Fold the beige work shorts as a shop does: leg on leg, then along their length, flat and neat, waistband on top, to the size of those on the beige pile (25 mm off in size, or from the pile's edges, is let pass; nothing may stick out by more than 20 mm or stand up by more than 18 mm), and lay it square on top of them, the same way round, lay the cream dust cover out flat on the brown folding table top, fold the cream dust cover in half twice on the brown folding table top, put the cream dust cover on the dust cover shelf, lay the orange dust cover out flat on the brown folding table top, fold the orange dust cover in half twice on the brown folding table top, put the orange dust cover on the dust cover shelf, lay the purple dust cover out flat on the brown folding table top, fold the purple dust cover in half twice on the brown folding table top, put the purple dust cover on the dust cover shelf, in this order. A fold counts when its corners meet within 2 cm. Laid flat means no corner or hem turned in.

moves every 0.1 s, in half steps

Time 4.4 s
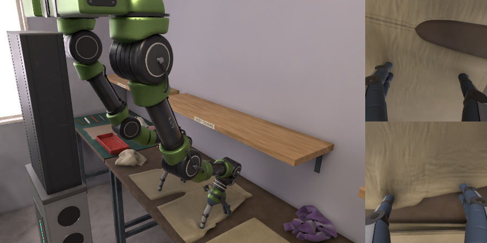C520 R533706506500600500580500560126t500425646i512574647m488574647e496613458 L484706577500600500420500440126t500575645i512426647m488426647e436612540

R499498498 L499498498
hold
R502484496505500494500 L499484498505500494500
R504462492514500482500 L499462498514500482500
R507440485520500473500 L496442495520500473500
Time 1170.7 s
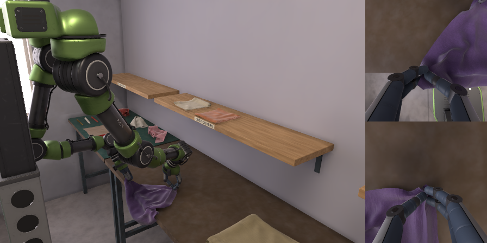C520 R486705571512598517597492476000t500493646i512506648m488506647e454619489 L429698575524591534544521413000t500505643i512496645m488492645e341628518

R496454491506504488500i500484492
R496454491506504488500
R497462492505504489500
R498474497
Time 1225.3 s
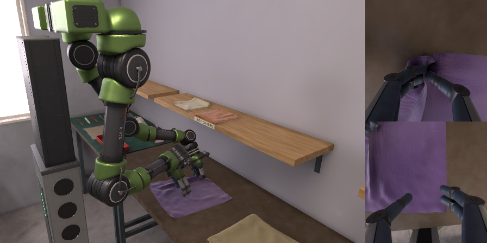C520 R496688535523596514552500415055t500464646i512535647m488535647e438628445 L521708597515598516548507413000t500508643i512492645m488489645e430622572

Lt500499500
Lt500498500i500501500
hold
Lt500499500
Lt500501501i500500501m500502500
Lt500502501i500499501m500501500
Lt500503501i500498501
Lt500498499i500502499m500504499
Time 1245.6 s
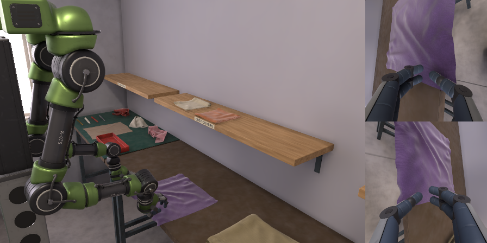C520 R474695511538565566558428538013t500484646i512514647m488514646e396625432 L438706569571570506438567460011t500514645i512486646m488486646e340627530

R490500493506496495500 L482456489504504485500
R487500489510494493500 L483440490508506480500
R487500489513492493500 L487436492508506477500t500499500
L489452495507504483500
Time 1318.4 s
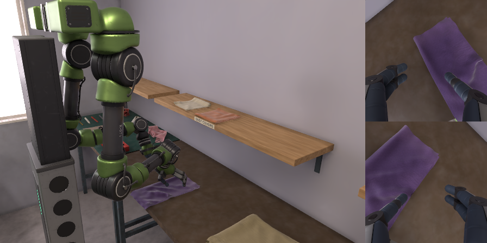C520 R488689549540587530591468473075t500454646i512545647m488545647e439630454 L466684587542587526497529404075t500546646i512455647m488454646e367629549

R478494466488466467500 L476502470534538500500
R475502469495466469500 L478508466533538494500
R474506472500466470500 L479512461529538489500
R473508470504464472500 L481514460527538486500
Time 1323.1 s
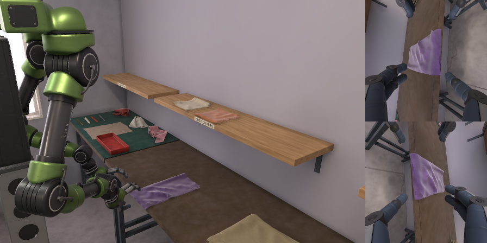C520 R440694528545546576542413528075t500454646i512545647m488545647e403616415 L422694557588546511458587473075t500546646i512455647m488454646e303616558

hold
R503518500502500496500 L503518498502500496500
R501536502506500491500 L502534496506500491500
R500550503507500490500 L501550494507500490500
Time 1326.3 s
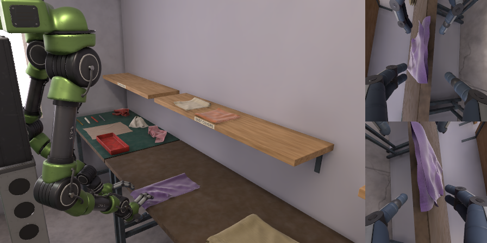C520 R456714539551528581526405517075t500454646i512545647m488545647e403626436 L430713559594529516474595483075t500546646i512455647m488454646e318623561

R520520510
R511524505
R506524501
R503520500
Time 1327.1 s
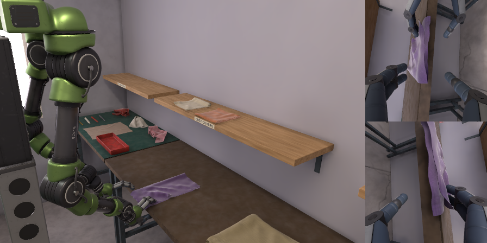C520 R458719540551528581526405517075t500454646i512545647m488545647e404628442 L430713559594529516474595483075t500546646i512455647m488454646e318623561

R494506495
R491502494
R490500493
R490498493
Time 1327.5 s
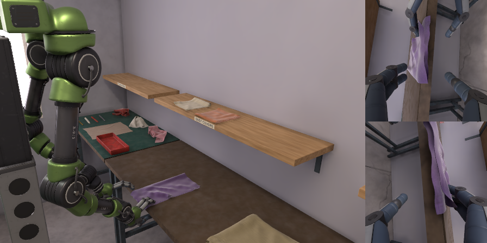C520 R456720539551528581526405517075t500454646i512545647m488546647e404628442 L430713559594529516474595483075t500546646i512455647m488454646e318623561

R490498493
hold
hold
R499500498
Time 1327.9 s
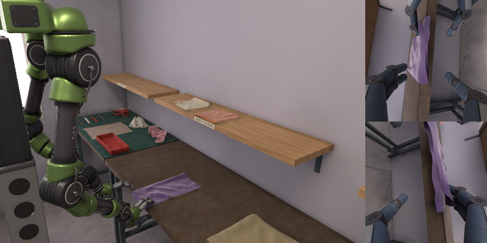C520 R455720539551528581526405517075t500454646i512545647m488546647e404627440 L430713559594529516474595483075t500546646i512455647m488454646e318623561

hold
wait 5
R497500500
hold
hold
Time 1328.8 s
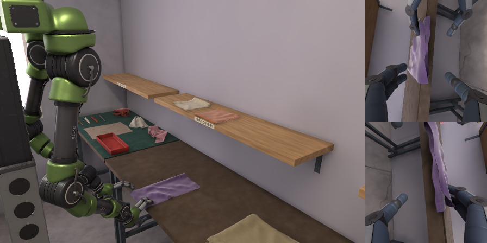C520 R455720539551528581526405517075t500454646i512545647m488546647e404627440 L430713559594529516474595483075t500546646i512455647m488454646e318623561

hold
hold
R498498497
R495498496
R493498493
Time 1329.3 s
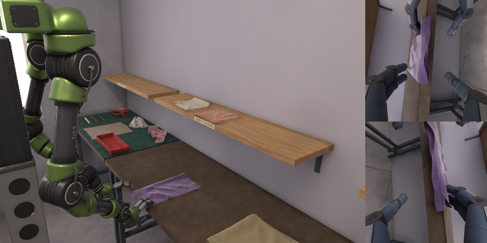C520 R455720538551529581526405517075t500454646i512545647m488546647e404627440 L430713559594529516474595483075t500546646i512455647m488454646e318623561

R491500494
R491500494
R491500494
R492500496
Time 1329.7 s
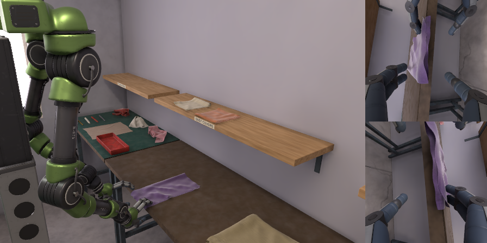C520 R453720537551528581526405517075t500454646i512545647m488546647e404627439 L430713559594529516474595483075t500546646i512455647m488454646e318623561

hold
hold
hold
hold
R498500497
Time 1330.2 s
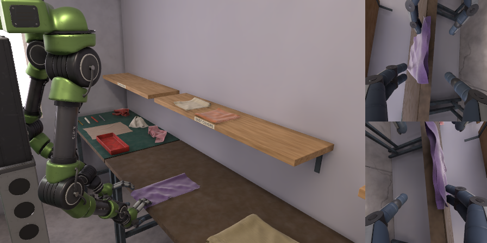C520 R453720537551528581526405517075t500454646i512545647m488546647e405627438 L430713559594529516474595483075t500546646i512455647m488454646e318623561

R494500495
R491500494
R491498494
R494498495
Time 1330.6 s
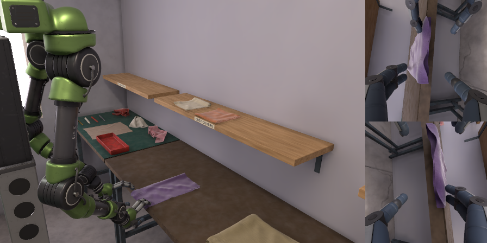C520 R452720536551529581526405517075t500454646i512545647m488546647e405627437 L430713559594529516474595483075t500546646i512455647m488454646e318623561

hold
hold
hold
R501494502 L505498504
R502488503 L513498508
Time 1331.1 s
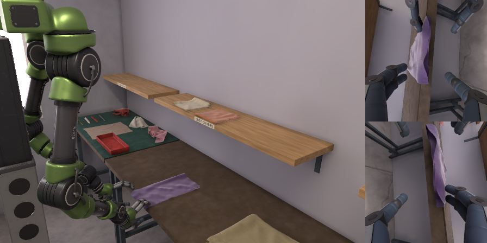C520 R452720536551528581526405517075t500454646i512545647m488546647e405626437 L430713559594529516474595483075t500546646i512455647m488454646e318623561

R504482505 L520498510
R505478504 L524498512
R509478506 L525498517
R514478505 L526498518
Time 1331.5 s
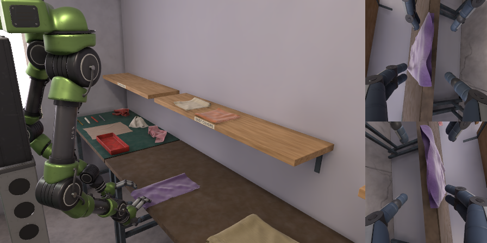C520 R452717537551529581526405517075t500454646i512545647m488546647e404626436 L434712561594529516474595483075t500546646i512455647m488454646e320624558

R516480508 L528500519
R517480507 L527498517
R512476506 L518494511
R506474501 L506488505
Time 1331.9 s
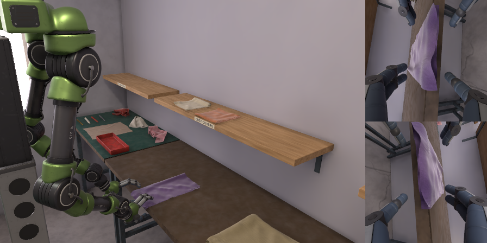C520 R455713538551528581526405517075t500454646i512545647m488546647e402626436 L438712564594529516474595483075t500546646i512455647m488454646e323625555

R498476497 L497484500
R494480495 L492486496
R491484494 L491486494
R491486494 L491486494
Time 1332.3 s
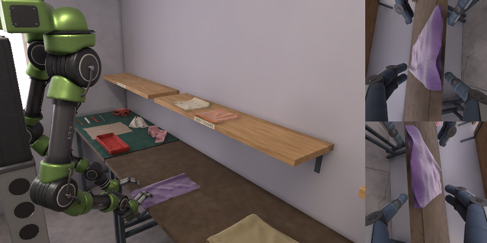C520 R454710537551529581526405517075t500454646i512545647m488546647e401625433 L437710564594529516474595483075t500546646i512455647m488454646e321625555

R493484493 L492482496
R495478496 L495478496
R498482497
R499488498
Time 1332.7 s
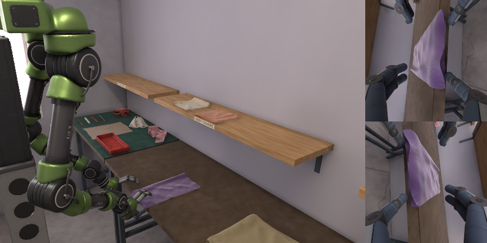C520 R453707537551529581526405517075t500454646i512545647m488546647e401624431 L436707563594529516474595483075t500546646i512455647m488454646e318624556

hold
hold
L500498500
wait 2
R500494500 L500494500
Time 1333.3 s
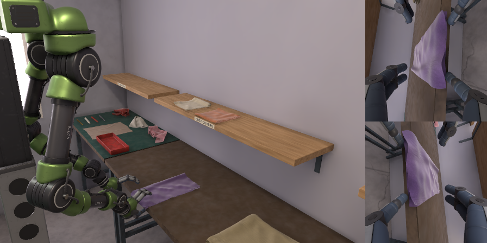C520 R453707537551528581526405517075t500454646i512545647m488546647e401624431 L436707563594529516474595483075t500546646i512455647m488454646e318624556

R500490500 L499490498
R500486500 L499486498
R498484501 L499484498
R498484501 L500482500
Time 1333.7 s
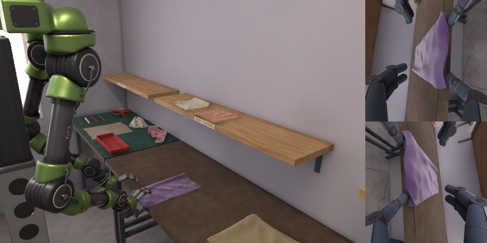C520 R453705537551529581526405517075t500454646i512545647m488546647e400623430 L436704563594529516474595483075t500546646i512455647m488454646e317623556

R498484501 L500482500
R500482500 L499480498
R500482500 L497482500
L497488500
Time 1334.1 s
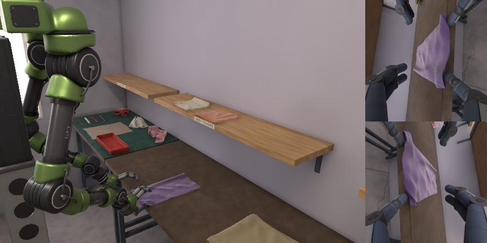C520 R453702537551529581526405517075t500454646i512545647m488546647e400623428 L436702563594529516474595483075t500546646i512455647m488454646e315623556

R499492498
hold
L500498500
R500500500
hold
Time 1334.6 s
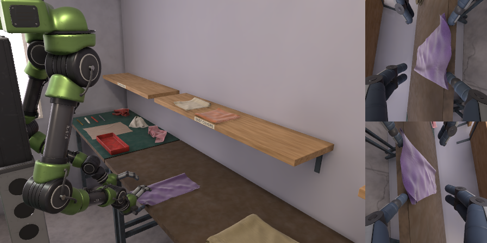C520 R453701537551528581526405517075t500454646i512545647m488546647e400622428 L436701563594529516474595483075t500546646i512455647m488454646e315622556

Ri500499500 Li500501500m500501500
R500502500t500509500i500491500m500491500 L499502498t500491500i500509500m500510500
R497508500t500512500i500488500m500489500 L497508500t500488500i500512500m500513500
R496512498t500512500i500488500m500489500 L496512498t500489500i500512500m500512500
R495514496t500512500i500488500m500488500 L496516498t500488500i500512500m500512500
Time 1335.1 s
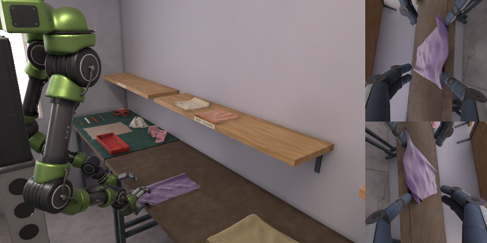C520 R453702536551529581526405517055t500464646i512535647m488537647e400623428 L436702563594529516474595483054t500536646i512465647m488465646e315622556

R495514496t500512500i500488500m500488500 L495516496t500488500i500512500m500512500
R495514496t500504500i500497500m500495500 L496516495t500497499i500502500m500502500
Rt500508498i500494499m500494498 Lt500489497i500509498m500508499
R501504502t500504500i500496500m500495500 L499504498t500497499i500502499m500501500
